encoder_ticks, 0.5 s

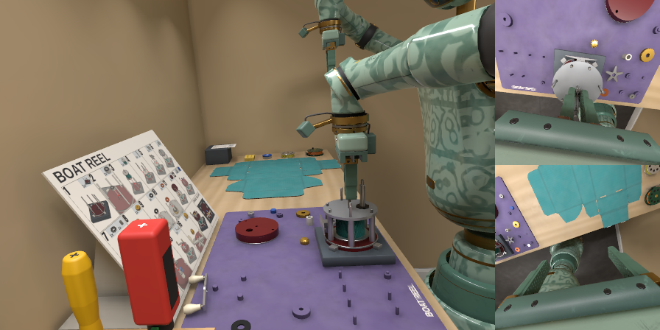R joints 143 52 -97 112 -104 133 -166, 391 -238 371, 0 0 -100, 0 -100 0, 110. L joints 117 66 -110 132 122 -98 95, 386 269 133, 0 -1 -100, 1 -100 1, 12. Torso joints 266. Base. Camera 446 907 358, 21 -95 -24, -98 -19 -10
3680,2642,950,3321,866,3562,159,110,3384,2796,799,3545,3440,929,3134,12,266,0,0,2048

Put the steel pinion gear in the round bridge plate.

3680,2642,949,3321,866,3562,159,110,3360,2795,795,3544,3407,948,3128,6,266,0,0,2048
